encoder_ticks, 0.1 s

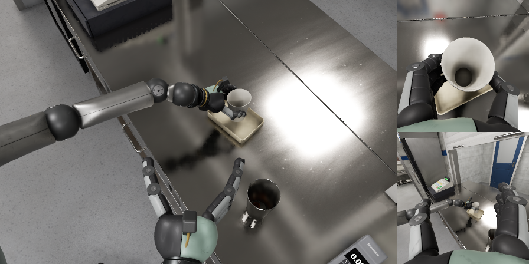R joints 58 57 -26 139 -45 -13 -163, 509 -54 560, 60 79 -7, 79 -61 -3, 126, tips 0 -75 145, 23 74 147, 0 74 147, -23 74 147. L joints 49 24 -36 50 -26 -22 135, 865 254 108, 79 -20 -58, -24 -97 0, 63, tips 0 46 145, 23 -33 147, 0 -34 147, -23 -30 146. Torso joints 881. Camera 402 -251 1069, 26 43 -86, 84 -54 -1
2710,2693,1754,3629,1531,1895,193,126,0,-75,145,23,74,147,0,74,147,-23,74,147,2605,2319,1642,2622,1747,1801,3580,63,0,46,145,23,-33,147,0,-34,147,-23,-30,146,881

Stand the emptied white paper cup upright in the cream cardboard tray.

2710,2693,1754,3629,1531,1895,193,126,0,-75,145,23,74,147,0,74,147,-23,74,147,2603,2315,1641,2612,1753,1809,3574,48,0,42,145,23,-30,146,0,-32,146,-23,-28,146,881
